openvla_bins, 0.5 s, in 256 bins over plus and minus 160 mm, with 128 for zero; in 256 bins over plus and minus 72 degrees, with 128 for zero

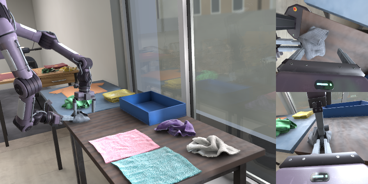R -387 150 1588, 74 8 67, 65 17 -74, 13. L -317 116 1641, -3 99 16, 76 -8 65, 110. Base. Camera 544, -8 -97 -25

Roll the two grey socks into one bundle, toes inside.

124 129 124 128 128 129 74 128 128 128 128 128 128 255 128 128 128
